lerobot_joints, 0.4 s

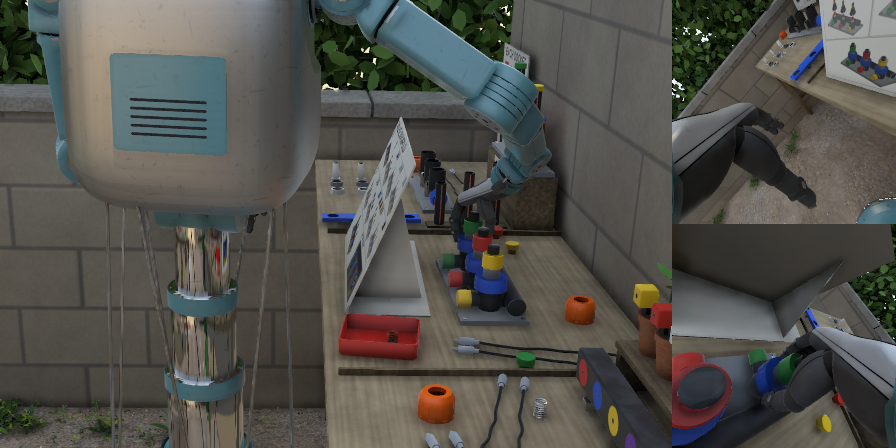R joints -15 59 -5 76 106 -51 -86, 294 -478 74, 0 0 -100, 63 77 -1, 52, tips 16 13 124, 21 80 125, 4 80 125. L joints 5 4 -65 101 -28 -84 65, 282 -35 94, 0 0 -100, -100 0 0, 96, tips 15 12 123, 21 -106 124, 4 -106 125. Torso joints 520. Base. Camera -1495 -416 670, 94 11 -31, 13 -99 2
{"right_j1.pos": -15.4, "right_j2.pos": 58.9, "right_j3.pos": -5.1, "right_j4.pos": 75.7, "right_j5.pos": 106.1, "right_j6.pos": -51.2, "right_j7.pos": -85.6, "right_grip.pos": 54, "right_thumb_x.pos": 15.6, "right_thumb_y.pos": 13.0, "right_thumb_z.pos": 124.5, "right_index_x.pos": 21.5, "right_index_y.pos": 80.3, "right_index_z.pos": 125.5, "right_middle_x.pos": 3.7, "right_middle_y.pos": 79.8, "right_middle_z.pos": 125.3, "left_j1.pos": 5.5, "left_j2.pos": 3.8, "left_j3.pos": -65.3, "left_j4.pos": 101.5, "left_j5.pos": -27.9, "left_j6.pos": -84.1, "left_j7.pos": 65.0, "left_grip.pos": 100, "left_thumb_x.pos": 15.1, "left_thumb_y.pos": 11.9, "left_thumb_z.pos": 123.1, "left_index_x.pos": 21.2, "left_index_y.pos": -105.6, "left_index_z.pos": 124.3, "left_middle_x.pos": 4.1, "left_middle_y.pos": -106.2, "left_middle_z.pos": 125.3, "t1.pos": 519.8, "forward.pos": 0.0, "left.pos": 0.0, "turn_left.pos": 0.0}

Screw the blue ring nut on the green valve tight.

{"right_j1.pos": -24.8, "right_j2.pos": 60.6, "right_j3.pos": -2.6, "right_j4.pos": 83.2, "right_j5.pos": 105.0, "right_j6.pos": -35.4, "right_j7.pos": -69.0, "right_grip.pos": 56, "right_thumb_x.pos": 14.6, "right_thumb_y.pos": 12.1, "right_thumb_z.pos": 124.5, "right_index_x.pos": 21.5, "right_index_y.pos": 81.9, "right_index_z.pos": 125.5, "right_middle_x.pos": 4.1, "right_middle_y.pos": 81.1, "right_middle_z.pos": 125.5, "left_j1.pos": 5.5, "left_j2.pos": 3.8, "left_j3.pos": -65.3, "left_j4.pos": 101.3, "left_j5.pos": -28.0, "left_j6.pos": -84.0, "left_j7.pos": 65.1, "left_grip.pos": 100, "left_thumb_x.pos": 15.1, "left_thumb_y.pos": 11.9, "left_thumb_z.pos": 123.1, "left_index_x.pos": 21.2, "left_index_y.pos": -105.6, "left_index_z.pos": 124.3, "left_middle_x.pos": 4.1, "left_middle_y.pos": -106.1, "left_middle_z.pos": 125.3, "t1.pos": 520.3, "forward.pos": 0.0, "left.pos": 0.0, "turn_left.pos": 0.0}
